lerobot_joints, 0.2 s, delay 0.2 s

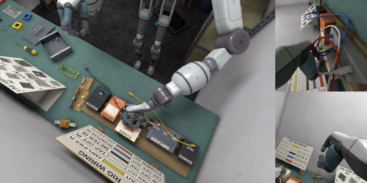R joints 44 20 -16 134 11 -77 37, 682 -98 1234, 61 30 -73, 78 -5 63, 5, tips 24 40 133, 26 77 135, 9 54 93. L joints 62 43 -64 82 57 -8 -68, 896 192 900, 90 8 -42, -11 99 -6, 0, tips 23 -44 133, 28 -69 136, 9 -56 78. Torso joints 529. Base. Camera 932 239 1650, -31 -11 -94, -40 92 3
{"right_j1.pos": 43.9, "right_j2.pos": 19.9, "right_j3.pos": -16.2, "right_j4.pos": 133.9, "right_j5.pos": 11.4, "right_j6.pos": -76.7, "right_j7.pos": 36.7, "right_grip.pos": 4, "right_thumb_x.pos": 24.5, "right_thumb_y.pos": 40.2, "right_thumb_z.pos": 133.2, "right_index_x.pos": 26.3, "right_index_y.pos": 76.8, "right_index_z.pos": 135.5, "right_middle_x.pos": 8.7, "right_middle_y.pos": 54.2, "right_middle_z.pos": 92.8, "left_j1.pos": 62.1, "left_j2.pos": 42.6, "left_j3.pos": -63.8, "left_j4.pos": 82.1, "left_j5.pos": 56.7, "left_j6.pos": -8.0, "left_j7.pos": -67.8, "left_grip.pos": 0, "left_thumb_x.pos": 23.4, "left_thumb_y.pos": -44.0, "left_thumb_z.pos": 133.2, "left_index_x.pos": 28.1, "left_index_y.pos": -68.9, "left_index_z.pos": 136.0, "left_middle_x.pos": 9.2, "left_middle_y.pos": -56.3, "left_middle_z.pos": 78.2, "t1.pos": 528.9, "forward.pos": 0.0, "left.pos": 0.0, "turn_left.pos": 0.0}

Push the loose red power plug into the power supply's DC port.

{"right_j1.pos": 44.0, "right_j2.pos": 19.9, "right_j3.pos": -16.2, "right_j4.pos": 133.9, "right_j5.pos": 11.4, "right_j6.pos": -76.7, "right_j7.pos": 36.7, "right_grip.pos": 4, "right_thumb_x.pos": 24.5, "right_thumb_y.pos": 40.3, "right_thumb_z.pos": 133.2, "right_index_x.pos": 26.2, "right_index_y.pos": 77.3, "right_index_z.pos": 135.4, "right_middle_x.pos": 8.7, "right_middle_y.pos": 54.3, "right_middle_z.pos": 92.1, "left_j1.pos": 58.5, "left_j2.pos": 42.6, "left_j3.pos": -61.9, "left_j4.pos": 81.9, "left_j5.pos": 54.0, "left_j6.pos": -0.2, "left_j7.pos": -68.8, "left_grip.pos": 0, "left_thumb_x.pos": 25.3, "left_thumb_y.pos": -56.9, "left_thumb_z.pos": 127.2, "left_index_x.pos": 29.7, "left_index_y.pos": -56.5, "left_index_z.pos": 129.0, "left_middle_x.pos": 9.2, "left_middle_y.pos": -55.8, "left_middle_z.pos": 78.6, "t1.pos": 528.6, "forward.pos": 0.0, "left.pos": 0.0, "turn_left.pos": 0.0}
